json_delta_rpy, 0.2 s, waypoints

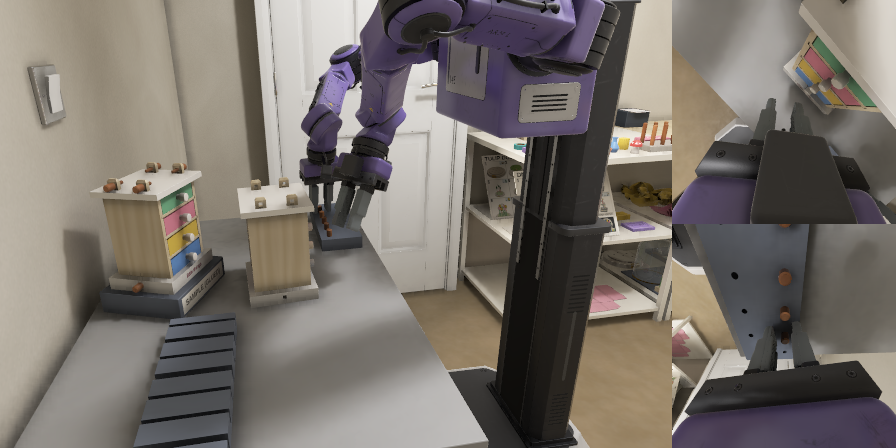R 411 -169 47, 3 -17 -98, 98 20 0, 24. L 395 135 117, 38 33 -86, 66 -75 0, 24. Base. Camera 520 936 428, -12 -92 -36, -99 14 -3

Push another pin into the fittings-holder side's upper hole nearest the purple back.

{"right": {"position": {"x": 0.1, "y": -0.4, "z": -2.4}, "rotation": {"roll": 0.3, "pitch": 0.1, "yaw": -0.3}, "grip": 0.19}, "left": {"position": {"x": -0.1, "y": -0.1, "z": 0.1}}}
